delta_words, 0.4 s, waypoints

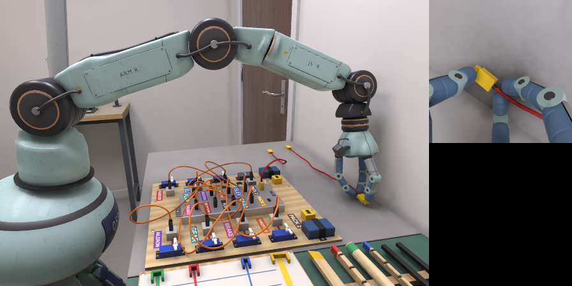R 339 343 625, 6 98 -20, -21 21 95, 22, tips 0 -37 147, 9 5 147, -9 5 147. Base. Camera 367, -1 31 95, 100 4 0

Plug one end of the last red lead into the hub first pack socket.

R left 1 up 10 away 4 tipnear 21 ccw 4 tipright 5 close 1t500498500i499499500m502500499 B500500500
